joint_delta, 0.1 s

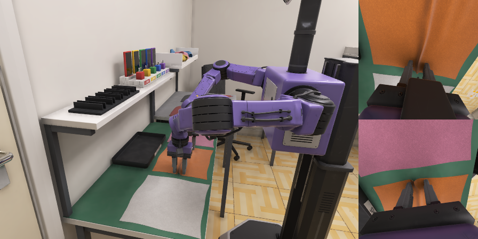R joints 98 35 61 108 67 77 141, 443 -114 733, 0 0 -100, -100 2 0, 30. L joints 97 32 62 105 -68 -77 2, 452 100 733, 0 0 -100, -100 1 0, 29. Torso joints 647. Base. Camera 310 873 1254, 18 -92 -35, -98 -19 2

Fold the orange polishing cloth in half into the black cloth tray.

R495497499492499496499493 L495498498495495504497495 B500500500
